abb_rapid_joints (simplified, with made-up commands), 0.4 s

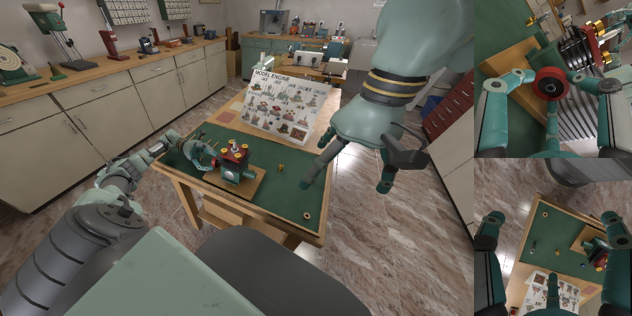R joints 112 14 -77 104 -110 127 139, 383 -4 292, 0 0 -100, 0 100 0, 142, tips 0 -82 147, 71 41 147, -71 41 147. L joints 26 58 -24 60 -76 121 -143, 435 380 66, 9 -99 -8, 0 -8 100, 52, tips 0 31 146, 31 -20 147, -30 -19 147. Torso joints 276. Base. Head 33 44. Camera 94 48 535, 60 39 -70, 55 -84 0
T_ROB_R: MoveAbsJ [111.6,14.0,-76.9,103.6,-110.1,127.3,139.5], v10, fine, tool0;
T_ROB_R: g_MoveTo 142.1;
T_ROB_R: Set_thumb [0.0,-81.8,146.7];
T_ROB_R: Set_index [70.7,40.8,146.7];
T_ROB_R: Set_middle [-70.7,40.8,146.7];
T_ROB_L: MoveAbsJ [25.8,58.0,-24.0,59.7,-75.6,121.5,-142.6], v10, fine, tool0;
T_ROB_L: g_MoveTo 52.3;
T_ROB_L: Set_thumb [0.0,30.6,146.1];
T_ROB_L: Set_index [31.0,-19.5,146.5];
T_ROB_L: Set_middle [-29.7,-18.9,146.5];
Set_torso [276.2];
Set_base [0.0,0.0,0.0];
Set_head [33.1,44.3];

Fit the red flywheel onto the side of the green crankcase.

T_ROB_L: MoveAbsJ [23.3,57.4,-21.7,64.8,-73.3,116.1,-137.5], v60, fine, tool0;
T_ROB_L: g_MoveTo 37.4;
T_ROB_L: Set_thumb [0.0,22.5,143.7];
T_ROB_L: Set_index [15.1,-11.7,141.5];
T_ROB_L: Set_middle [-14.7,-11.6,141.5];
